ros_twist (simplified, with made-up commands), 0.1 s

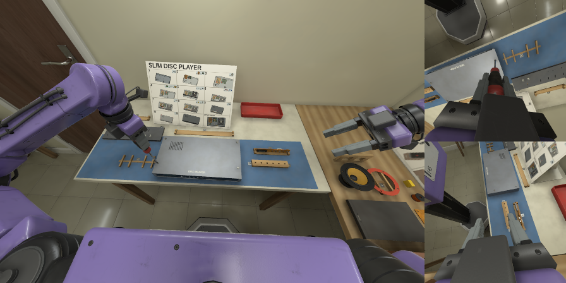R 360 -333 258, 2 71 -71, 100 -3 0, 55. L 373 246 208, 1 0 -100, 54 84 0, 30. Base. Head 2 55. Camera 120 2 591, 57 2 -82, 4 -100 0

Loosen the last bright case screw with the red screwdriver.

right_twist: {linear: {x: 0.000, y: 0.000, z: 0.000}, angular: {x: 0.00, y: 0.00, z: 0.00}}
right_gripper: {position: 0.055}
left_twist: {linear: {x: 0.003, y: -0.006, z: 0.000}, angular: {x: 0.00, y: 0.06, z: 2.24}}
left_gripper: {position: 0.000}
cmd_vel: {linear: {x: 0.000, y: 0.000}, angular: {z: 0.00}}
head: {pan: 0.00, tilt: 0.00}
